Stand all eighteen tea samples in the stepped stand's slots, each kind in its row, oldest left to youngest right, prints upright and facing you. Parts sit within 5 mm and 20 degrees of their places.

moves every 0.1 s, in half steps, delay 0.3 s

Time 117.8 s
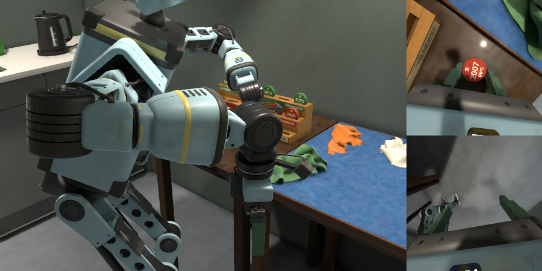C525 R520624405501600500499500400110e446557388 L547670580521597490458499409053e513584652

L500500500500500500509
hold
hold
hold
hold
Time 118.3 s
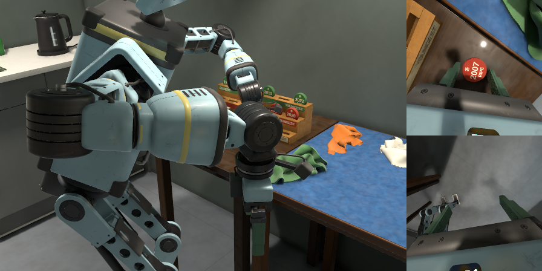C525 R520624405501600500499500400110e446557388 L547670580521597489458499409062e513584652

L500486500
L499472503501500502500
L493462519506504510500
L485462536513508520506e497456507
L482470550521512534500e507458496
L479480556525514543500
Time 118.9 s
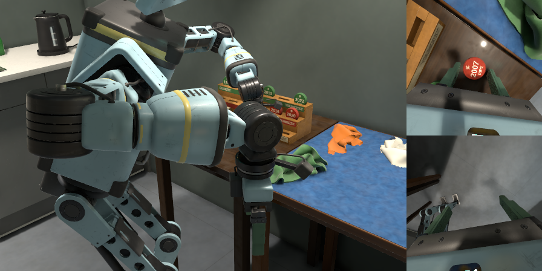C525 R520624405501600500499500400110e446557388 L547667580521597490458500409062e513582653

L474488557527516549500
L474492557528516548500
L478496554524514542500
L483500548519512533500
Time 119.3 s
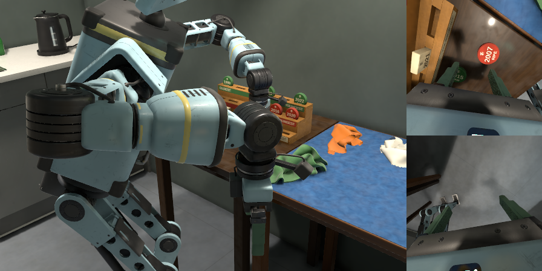C525 R520624405501600500499500400110e446557388 L542661591495600505449502414068e513575653

L486506537514508522500
L490512525508504512500
L495514515504502507500
L499510506
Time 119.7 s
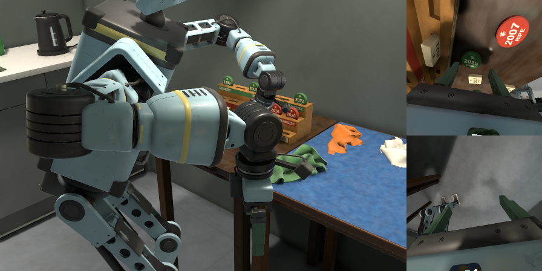C525 R520624405501600500499500400110e446557388 L538660602469592523441500420068e517574648

Le504496495
L500502500
hold
hold
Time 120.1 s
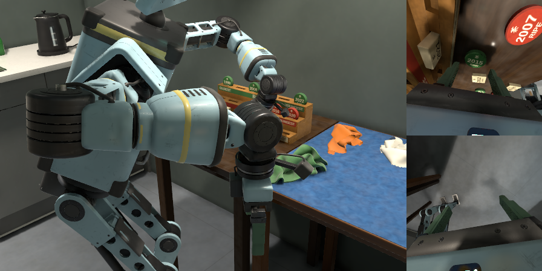C525 R520624405501600500499500400110e446557388 L537662605465590526439500420068e518576647

hold
L498512501501500497500
L498526501
L498530501
L501526502
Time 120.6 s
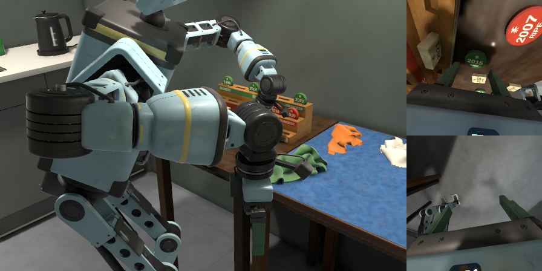C525 R520624405501600500499500400110e446557388 L537662605465590526439500420068e518575647

L500518500
L500512500
hold
L500504500
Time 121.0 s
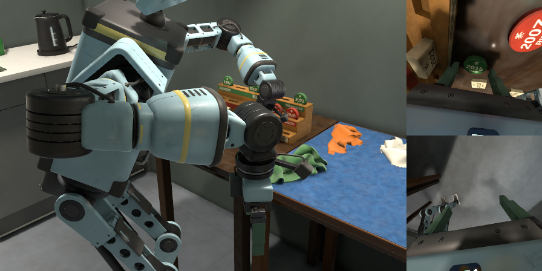C525 R520624405501600500499500400110e446557388 L537668605466590526439501420068e519578646

L500502500500500500474
L500500500
hold
hold
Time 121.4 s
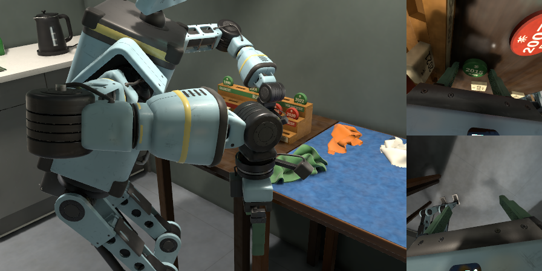C525 R520624405501600500499500400110e446557388 L537670605467591526439501420068e519579646

hold
hold
L500484500
L503464501500498496500
L511446502500490486500e486462519
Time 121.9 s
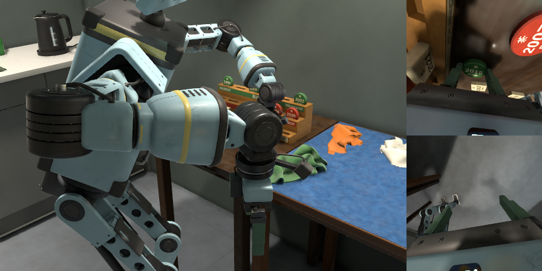C525 R520624405501600500499500400110e446557388 L537670605466590526439501420053e519579646

L519436507503482475500
L525434510502474463500
L529440512503468453500
L529448512504466447500
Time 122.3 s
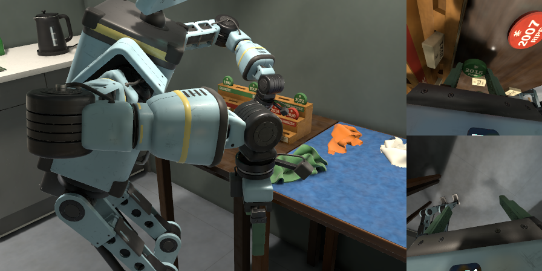C525 R520624405501600500499500400110e446557388 L539661606472593525444505418053e517575649

L529452512505464445500
L532456513503464446500
L532460517504464447500e477486517
L534462521504464447500
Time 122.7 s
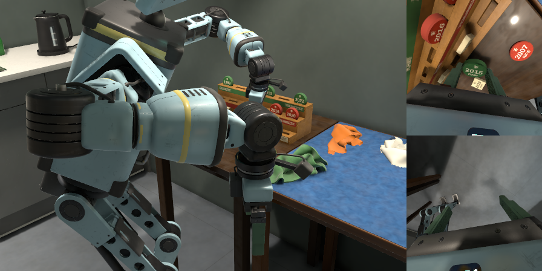C525 R520624405501600500499500400110e446557388 L545649608501597524470523408053e509567657

L534464523503464446500
L535468525503464446500
L537468529506464446500
L539470532506464446500
